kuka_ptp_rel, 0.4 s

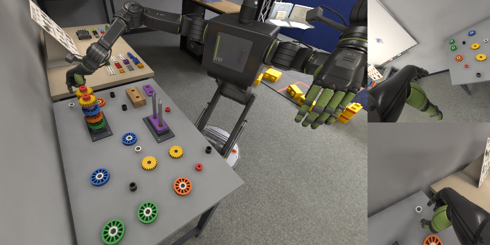R joints 107 55 -122 79 -121 68 -56, 609 -484 73, 38 6 -92, 14 -99 0, 24, tips 15 20 125, 15 74 125, 7 43 74, -10 40 66, -22 39 59. L joints 117 71 -75 112 90 -97 40, 418 327 308, 0 0 -100, -100 0 0, 96, tips 15 12 123, 21 -106 124, 4 -106 125, -13 -107 122, -28 -104 102. Torso joints 337. Base. Camera 874 250 565, -60 -36 -71, -57 82 7

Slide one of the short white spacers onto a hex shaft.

R: PTP_REL {A1 -2.86, A2 -0.25, A3 0.14, A4 -4.54, A5 -0.19, A6 -4.22, A7 -1.61}
R: GRIP(23.4)
L: PTP_REL {A1 -0.01, A2 0.03, A3 -0.01, A4 0.06, A5 -0.01, A6 0.02, A7 0.03}
